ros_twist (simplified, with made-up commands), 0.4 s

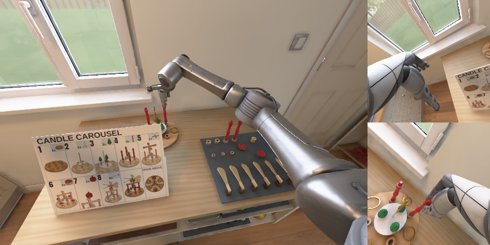R 786 -12 959, 4 0 -100, 98 17 4, 5, tips 16 35 134, 17 65 136, 7 48 68, -11 47 60. L 455 482 1227, 0 -1 -100, -97 -26 0, 104, tips 9 10 133, 25 -112 135, 6 -113 135, -11 -113 131. Base. Camera 138 -12 1388, 74 -12 -66, -16 -99 0

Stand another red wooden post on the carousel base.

right_twist: {linear: {x: 0.003, y: 0.002, z: -0.025}, angular: {x: 0.00, y: 0.00, z: 0.00}}
right_gripper: {position: 0.000}
right_thumb: {thumb_x: 0.000, thumb_y: 0.000, thumb_z: 0.000}
right_index: {index_x: 0.000, index_y: 0.000, index_z: 0.000}
right_middle: {middle_x: 0.000, middle_y: 0.000, middle_z: 0.000}
right_ring: {ring_x: 0.000, ring_y: 0.000, ring_z: 0.000}
left_twist: {linear: {x: 0.000, y: 0.000, z: 0.000}, angular: {x: 0.00, y: 0.00, z: 0.00}}
left_gripper: {position: 0.104}
left_thumb: {thumb_x: 0.000, thumb_y: 0.000, thumb_z: 0.000}
left_index: {index_x: 0.000, index_y: 0.000, index_z: 0.000}
left_middle: {middle_x: 0.000, middle_y: 0.000, middle_z: 0.000}
left_ring: {ring_x: 0.000, ring_y: 0.000, ring_z: 0.000}
cmd_vel: {linear: {x: 0.000, y: 0.000}, angular: {z: 0.000}}
